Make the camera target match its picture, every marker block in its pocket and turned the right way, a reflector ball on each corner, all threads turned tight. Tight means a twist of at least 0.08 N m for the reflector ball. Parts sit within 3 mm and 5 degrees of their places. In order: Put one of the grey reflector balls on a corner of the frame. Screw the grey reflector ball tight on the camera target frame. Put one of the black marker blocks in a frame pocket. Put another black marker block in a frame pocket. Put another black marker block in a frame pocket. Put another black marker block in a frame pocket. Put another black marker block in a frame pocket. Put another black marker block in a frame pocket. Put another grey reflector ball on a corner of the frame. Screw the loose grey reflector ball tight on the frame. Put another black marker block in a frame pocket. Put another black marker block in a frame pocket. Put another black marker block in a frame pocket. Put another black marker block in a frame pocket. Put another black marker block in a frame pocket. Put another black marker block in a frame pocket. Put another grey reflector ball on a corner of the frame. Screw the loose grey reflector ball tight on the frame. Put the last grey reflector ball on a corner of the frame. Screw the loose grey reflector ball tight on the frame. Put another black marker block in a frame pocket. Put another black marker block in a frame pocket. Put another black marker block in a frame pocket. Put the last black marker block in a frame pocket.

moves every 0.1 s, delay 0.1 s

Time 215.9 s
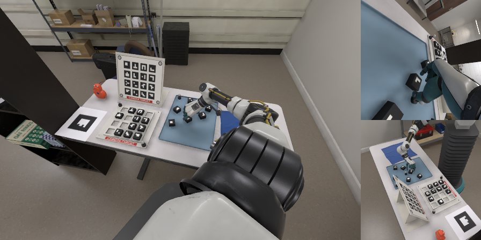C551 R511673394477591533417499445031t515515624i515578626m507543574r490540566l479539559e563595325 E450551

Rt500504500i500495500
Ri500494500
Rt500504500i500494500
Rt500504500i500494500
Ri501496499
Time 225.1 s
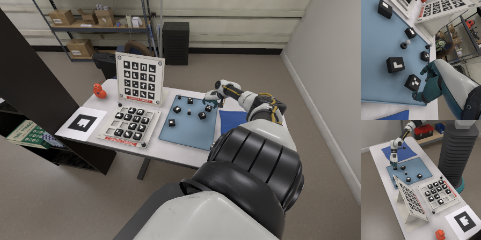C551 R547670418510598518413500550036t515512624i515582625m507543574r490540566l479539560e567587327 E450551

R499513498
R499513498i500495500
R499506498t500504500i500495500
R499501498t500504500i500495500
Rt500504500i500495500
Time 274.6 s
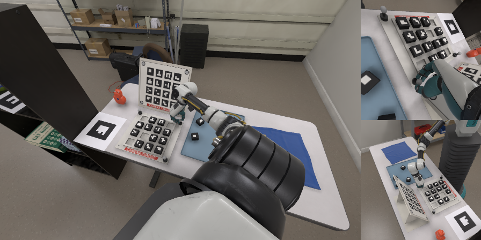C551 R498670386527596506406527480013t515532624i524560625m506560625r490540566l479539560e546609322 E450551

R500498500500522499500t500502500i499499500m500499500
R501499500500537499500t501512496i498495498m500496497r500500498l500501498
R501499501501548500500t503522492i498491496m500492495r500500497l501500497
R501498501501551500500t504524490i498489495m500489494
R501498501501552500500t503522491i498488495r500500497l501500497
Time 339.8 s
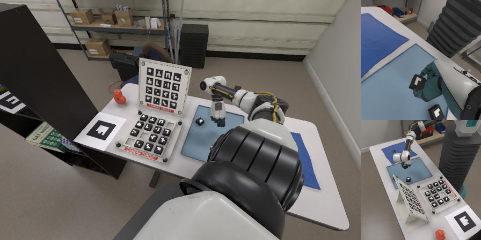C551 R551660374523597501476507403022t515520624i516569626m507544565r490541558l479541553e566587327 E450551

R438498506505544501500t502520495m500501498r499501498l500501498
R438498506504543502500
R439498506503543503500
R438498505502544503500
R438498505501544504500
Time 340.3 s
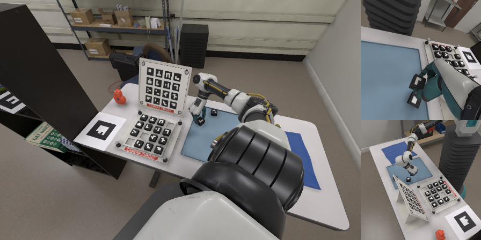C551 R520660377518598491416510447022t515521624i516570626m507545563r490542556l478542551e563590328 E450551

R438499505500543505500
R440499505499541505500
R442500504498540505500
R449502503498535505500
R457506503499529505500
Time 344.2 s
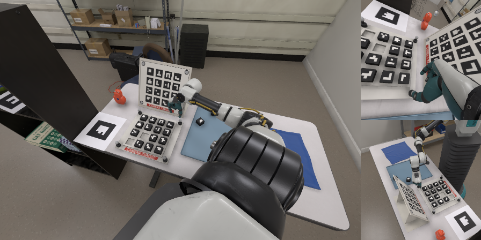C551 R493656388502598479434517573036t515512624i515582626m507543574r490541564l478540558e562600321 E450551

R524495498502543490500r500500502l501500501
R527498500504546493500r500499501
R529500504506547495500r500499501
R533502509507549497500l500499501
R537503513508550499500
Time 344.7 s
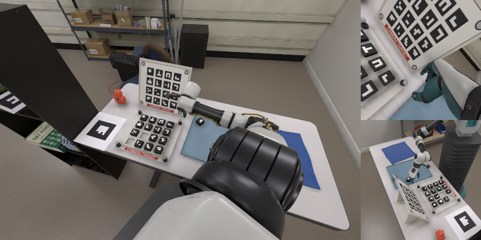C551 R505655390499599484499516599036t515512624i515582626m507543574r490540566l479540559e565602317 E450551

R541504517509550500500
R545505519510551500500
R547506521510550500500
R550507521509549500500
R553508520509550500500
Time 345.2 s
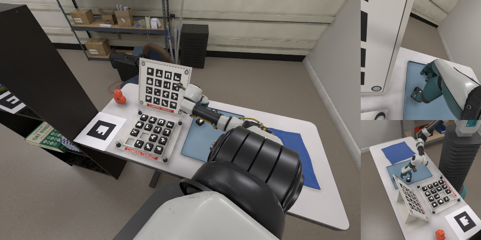C551 R529658401493600507580502560036t515512624i515582626m507543574r490540566l479539560e560606316 E450551

R555509518508549500500
R551509512507545500500
R545510507505540501500
R532514503503529501500
R520518500502519500500
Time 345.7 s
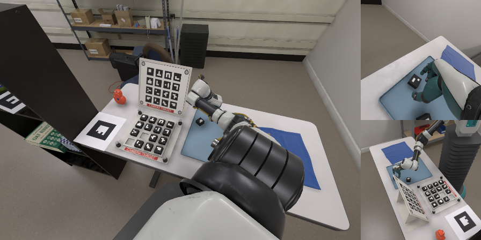C551 R553664408501598520600500493036t515512624i515582626m507543574r490540566l479539560e550606322 E450551

R509518498501509500500
R502514498
R500507498
hold
hold
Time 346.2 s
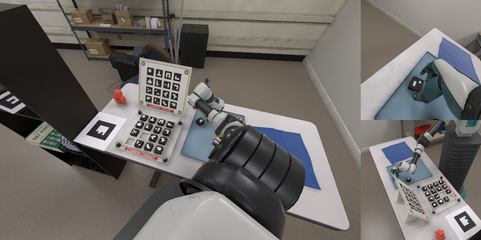C551 R555670408503598520599500485036t515512624i515582626m507543574r490540566l479539560e545608323 E450551

hold
hold
R499507499t500505500i501495500
R499514499
R498513499i500495500
R499506500t500504500i500494500
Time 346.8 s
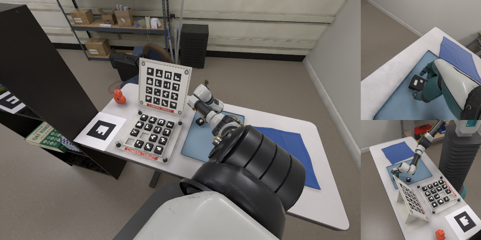C551 R555675408503598520599500485029t515516624i515577626m507543574r490540566l479539560e541609323 E450551

R500501499t500504500
Ri500494500
Rt500504500i500494500
Rt500504500i500497500
Rt500506499i501493498r500500499l500500499
R499497499t500513497i501487496m500500497r500500497l501500497
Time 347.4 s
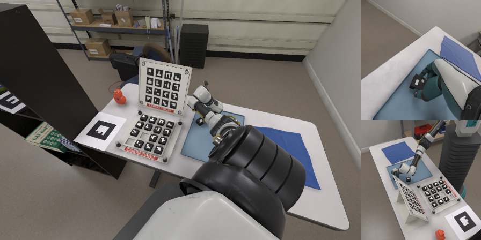C551 R555676408503598520599500485023t515519625i515571626m507543574r490540566l479539560e541609323 E450551

R499489499t501519495i502481494
R499479499m500500497r500500497l501501497
R500467498t502520496m500500497r500500497l501501497
R499462497500498500500m500500497r500500497
R492467495500493500500m500500497r500500497l500500498
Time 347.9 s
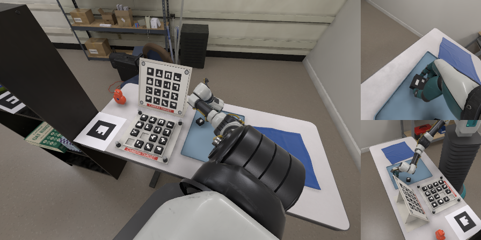C551 R555667408503598521599500486021t515520624i515570625m507543569r490540562l479540555e549606323 E450551

R482479491500486500500t501519496m500500497r500500497l500500498
R468489486500476500500
R457495481500467500500m500500497r500501497l500501498
R448498477499460500500
R443499475499455500500
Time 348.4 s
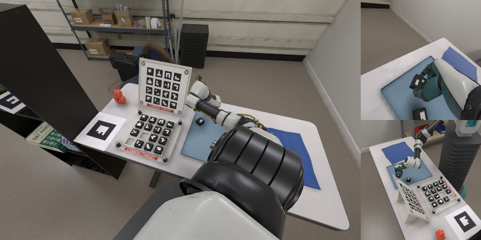C551 R543660403497598521599500516021t515520624i515570625m507543566r490540558l479540553e559605318 E450551

R441499475500454500500m500501498r500501499l500501499
R441499475500454501500
R441499476500454501500
R442499476500454501500m500501499r499501499
R442499477500455500500
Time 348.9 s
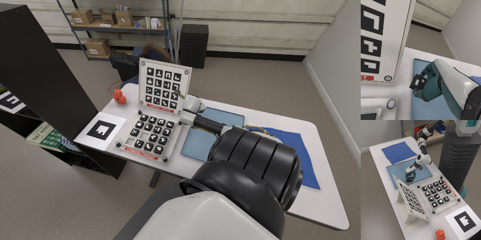C551 R512660390483598511552500585022t515520624i515570625m507544563r490541557l478541551e566610306 E450551

R442499478500456501500
R442499478500457501500
R445499479500458501500
R446499479500459501500
R446498480500459501500
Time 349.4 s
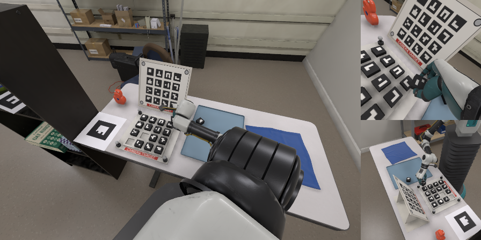C551 R484660378480598496481500598022t515520624i515570625m507545562r490542556l478542551e558618302 E450551

R447498480500460501500
R447499481500460501500
R447499480500461500500
R447499480500461500500
R452501482500465501500
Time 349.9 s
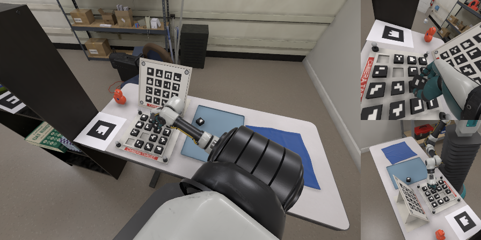C551 R461660369486598485428500569022t515520624i515570625m507545562r490542556l478542551e542623303 E450551

R461506485499471501500
R474514489499481501500
R485520493500489500500
R495521496
R499516498
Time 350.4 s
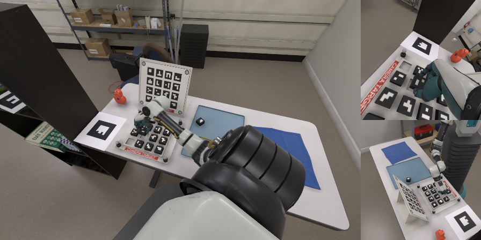C551 R445666362493598480405500533022t515520624i515570625m507545562r490542556l478542551e523625305 E450551

R500508499
R500502499
hold
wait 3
R501499500
hold
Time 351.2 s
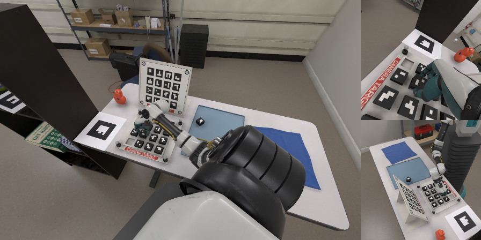C551 R445670362494598480405500532022t515520624i515570625m507545562r490542556l478542551e521625304 E450551

hold
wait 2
R499500498500499500500
R499502497500498500500t500519496i503482496r500501500
R499504497
R500504498
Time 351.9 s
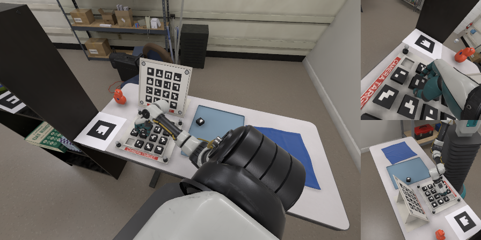C551 R445671362494598480405500531022t515520624i515570625m507545562r490542556l478542551e521625304 E450551

R500504499
R500505499
R500505499
hold
hold
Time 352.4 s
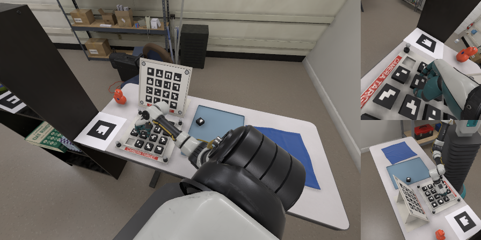C551 R445674362494598480405500530022t515521624i515570626m507545562r490543556l478542551e521626304 E450551

Rt501518496i502483495
R500500499t500509498i501491498
Rt500499500i500501500
Rt500497500i500502500
R500498499t500496500i500504500
R500490499t500490500i500512500m500499503r500499502l500499501
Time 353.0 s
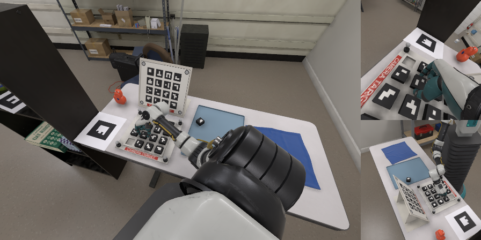C551 R445674362494598480405500530025t515519624i515572625m507545562r490543556l478542551e521626304 E450551

R502480499500501500500t500490500i500513500m500498507r500497503l501497503
R508472502501506500500t500495500i500508500m500499508r500498506l501498505
R518472504501512499500t501500500i500501500m500499507r500499504l500499503
R531480508502522499500m500500505r500500503l500500502
R542490511502530499500r500500502l500500502
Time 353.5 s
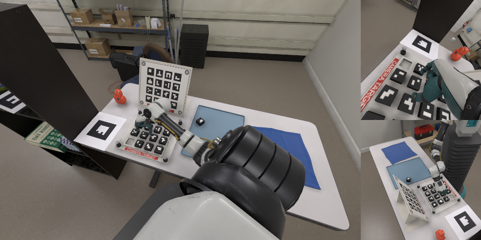C551 R450664363493598482409501541038t515511624i515583626m507543571r490540562l478539555e531625304 E450551

R550497514503536498500t500501500m499500502r500500502
R554498515503539497500r500500502
R555498516503541497500r500500502l501500502
R555499516502541496500r500500502
R556499517502542496500r500500502
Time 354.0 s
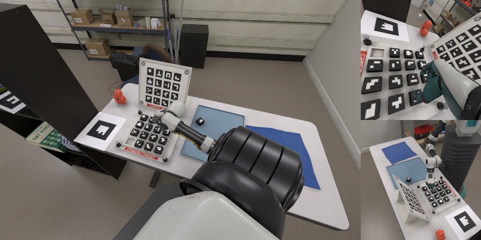C551 R475663371488599493451500587036t515512624i515582626m506543574r490540565l479539558e553622298 E450551

R557499517501543495500l500500501
R558500518501544495500
R560500519500546494500
R561499520499546494500
R561499520498546495500
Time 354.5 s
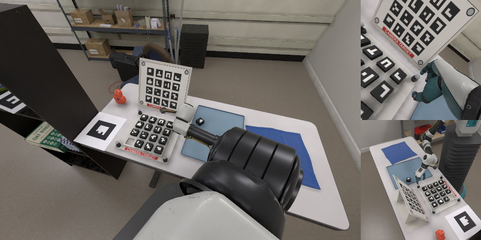C551 R501663380492600501516501599036t515512624i515582626m506543574r490540566l479539559e561617300 E450551

R557499519498543495500
R550501516498538496500
R536507511498528497500
R523514506498518498500
R510516503499509498500
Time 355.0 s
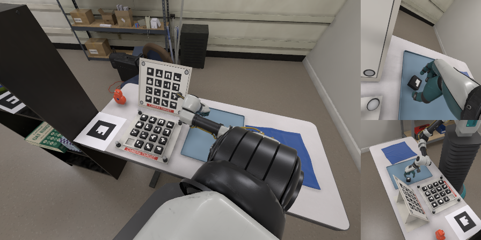C551 R528665388499600501576501565036t515512624i515582626m506543574r490540566l479539559e561611309 E450551

R503514500
R500508499
R499503499
hold
hold
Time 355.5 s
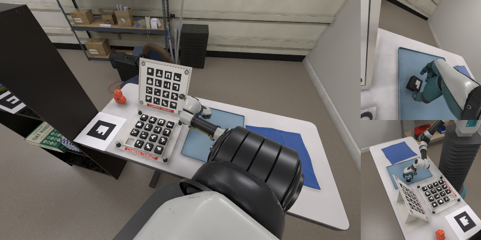C551 R530670389500600500579500561036t515512624i515582626m506543574r490540566l479539559e558614308 E450551

hold
hold
hold
R499498500
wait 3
R499506499t500505500i500496500
R499514499
R499514498i500495500
R499508499t500504500i500495500
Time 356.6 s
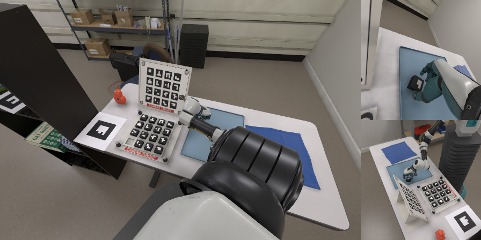C551 R530673389500600500579500561031t515515624i515579626m506543574r490540566l479539559e556616307 E450551

Rt500504500i500495500
Ri500494500
Rt500504500i500494500
Rt500504500i500494500
Rt500501500i500498499
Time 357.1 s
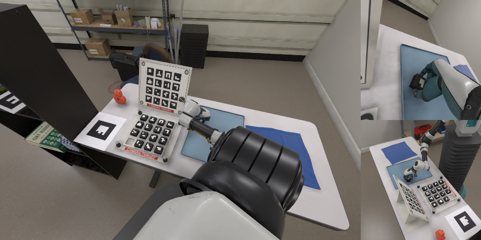C551 R530676389500600500579500561023t515520624i515572626m506543574r490540566l479539559e555617306 E450551

R500497499t500507499i500491498m500501499r500500499l500500499
R500489499t501514497i502485496m501500497r500500497l501500497
R499479499t501519495i502481495
R498468499m500500497r500500497
R497463498500498500500t501519496i502481495m500500497r500500497l501501497
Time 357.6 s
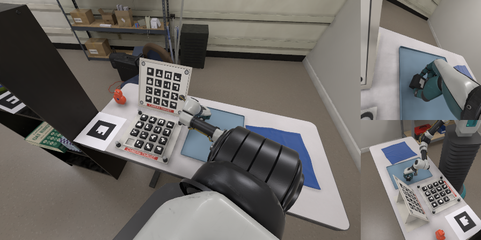C551 R530671389500600500579500561021t515521624i515570625m507543571r490540563l479539557e557615307 E450551

R488468496500493500500m500500497
R477479492499487500500m500500497r500500497
R461489486499478500500m500500497r500501497l500500498
R448495481500470500500
R439499478500464500500m500500497r500501497l500500498
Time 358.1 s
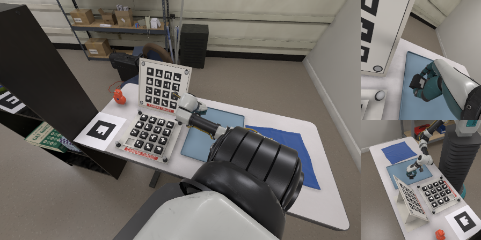C551 R519660385500600500563500577021t515521624i515570625m506543566r490540559l479540553e560612308 E450551

R435499477500462500500
R435499477500462500500
R435499477500461501500m500501499r500501499l500501499
R435499477500461501500
R435499477500461501500
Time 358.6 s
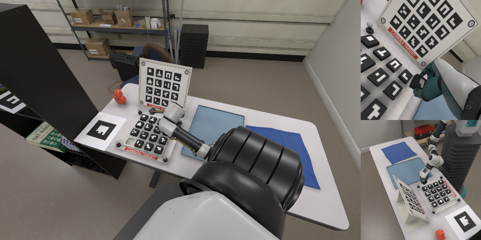C551 R487660374500600500503500600021t515521624i515570625m506544564r490541557l479540552e545626295 E450551

R435499477500462501500m500501499r499501499l500501499
R436499477500462501500
R436499477500462501500
R436499476500461500500
R437499476500462500500
